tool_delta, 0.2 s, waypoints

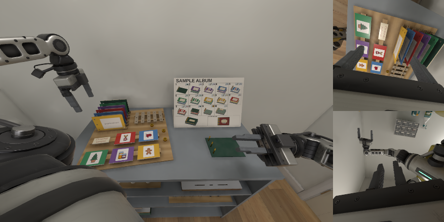R 209 266 197, -100 -7 -1, -1 36 -93, 22. L -352 255 407, 3 100 0, -15 1 99, 110. Base. Camera 506, 0 60 80, 100 0 0

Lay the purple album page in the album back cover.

R523501472520489547500 L500500500
